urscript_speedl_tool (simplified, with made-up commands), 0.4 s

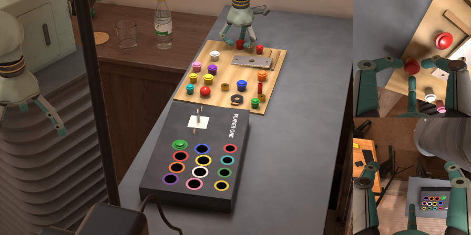R -364 747 944, 0 100 0, 67 0 74, 142, tips 0 -82 147, 71 41 147, -71 41 147. L 178 996 1686, 0 100 0, 65 0 -76, 41, tips 0 29 133, 25 -14 133, -25 -14 133. Base. Camera 1022, -3 61 79, 100 5 0

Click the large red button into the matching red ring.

right: speedl(in_tool([0.000, 0.000, 0.000, 0.00, 0.00, 0.00]), a=5)
right: rq_move(0)
right: set_thumb([0.000, 0.000, 0.000])
right: set_index([0.000, 0.000, 0.000])
right: set_middle([0.000, 0.000, 0.000])
left: speedl(in_tool([-0.001, 0.000, 0.004, 0.00, 0.00, 0.00]), a=5)
left: rq_move(207)
left: set_thumb([0.000, -0.014, 0.000])
left: set_index([-0.015, 0.009, 0.000])
left: set_middle([0.016, 0.009, 0.000])
set_base([0.000, 0.000, 0.000])
